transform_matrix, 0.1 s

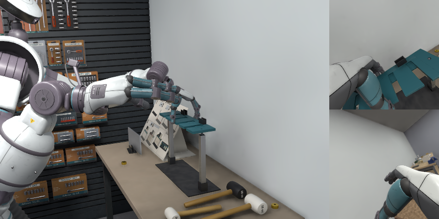R 398 -667 532, 94 9 -34, 21 -92 34, 119, tips 21 -14 152, 30 130 154, 6 130 155. L 770 -6 292, 2 1 -100, -100 0 -2, 101, tips 21 2 153, 30 -119 155, 6 -120 155. Base. Camera 114 -1455 693, 35 91 -22, 93 -37 -4
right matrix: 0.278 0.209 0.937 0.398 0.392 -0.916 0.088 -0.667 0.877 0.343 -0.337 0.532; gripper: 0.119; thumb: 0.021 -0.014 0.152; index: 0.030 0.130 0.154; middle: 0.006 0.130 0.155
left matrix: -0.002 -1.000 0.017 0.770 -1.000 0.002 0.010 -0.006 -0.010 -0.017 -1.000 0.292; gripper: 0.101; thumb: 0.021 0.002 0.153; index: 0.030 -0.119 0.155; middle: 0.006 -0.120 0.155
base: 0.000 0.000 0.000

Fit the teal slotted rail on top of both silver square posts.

right matrix: 0.278 0.209 0.938 0.397 0.392 -0.916 0.088 -0.667 0.877 0.343 -0.336 0.532
left matrix: -0.002 -1.000 0.018 0.770 -1.000 0.003 0.010 -0.006 -0.010 -0.018 -1.000 0.288; gripper: 0.086; thumb: 0.022 -0.039 0.152; index: 0.029 -0.093 0.156; middle: 0.006 -0.106 0.154
